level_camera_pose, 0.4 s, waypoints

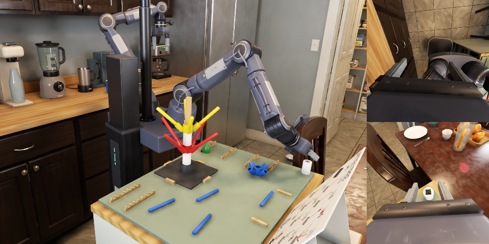R 497 487 1031, 73 61 29, 37 -1 -93, 52. L -132 173 1794, 0 100 0, 66 0 -75, 110. Base. Camera 580, 1 33 94, 100 -2 0
R624622508573561529537499407052 L467543698500600500566500425110 B500500500

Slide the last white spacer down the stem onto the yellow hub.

R624633508573561530539500408052
